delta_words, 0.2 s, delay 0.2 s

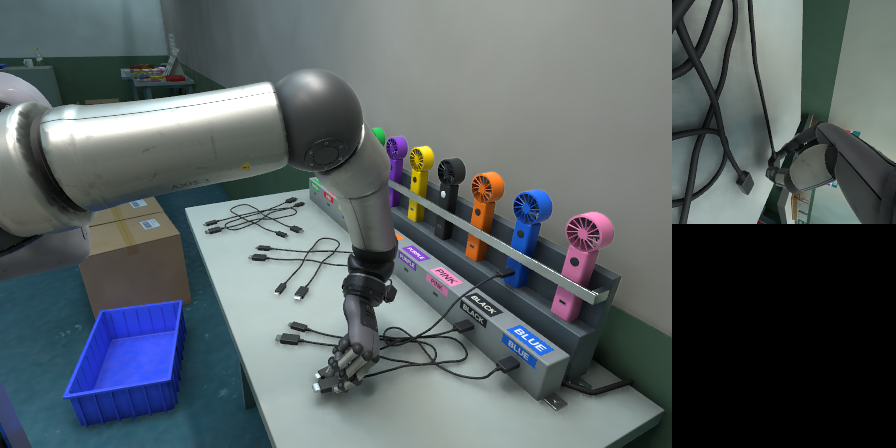R 2 443 426, -60 77 -23, 36 0 -93, 5, tips 12 28 104, 13 54 105, 6 37 54, -8 34 49. Base. Camera 1269, 0 43 90, 100 -1 0

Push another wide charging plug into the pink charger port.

R right 9 up 22 away 18 tipnear 2 ccw 22 tipright 9 close 5t501507498i501493498m500500500r500501499 B500500500
